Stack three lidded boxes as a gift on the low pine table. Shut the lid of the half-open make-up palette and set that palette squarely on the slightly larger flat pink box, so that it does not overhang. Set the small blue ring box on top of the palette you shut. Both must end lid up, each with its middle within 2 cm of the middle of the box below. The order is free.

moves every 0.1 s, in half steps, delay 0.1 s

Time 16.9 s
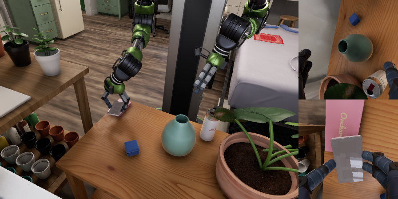C537 R470646424500600499598500478044t500470645i512532646m488532647e498572503 L552599398451571449520566572126t500575645i512426647m488426647e624561484

R507516566500532500500
R506518553500524500500
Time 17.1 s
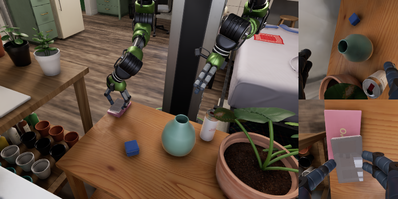C537 R471647431500600500594500467044t500470645i512532646m488532647e499571507 L552599398451571449520566572126t500575645i512426647m488426647e624561484

R505520538500514500500
R503520524
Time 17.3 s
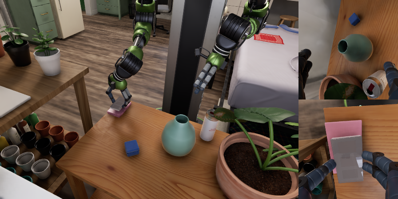C537 R471649435500600499592500461044t500470645i512532646m488532647e499570510 L552599398451571449520566572126t500575645i512426647m488426647e624561484

R502516514
hold
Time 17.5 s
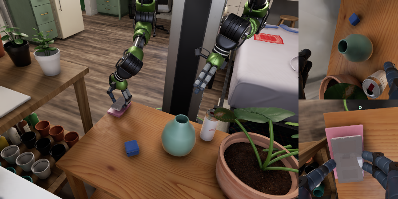C537 R471650437500600499591500459044t500470645i512532646m488532647e500570512 L552599398451571449520566572126t500575645i512426647m488426647e624561484

hold
hold
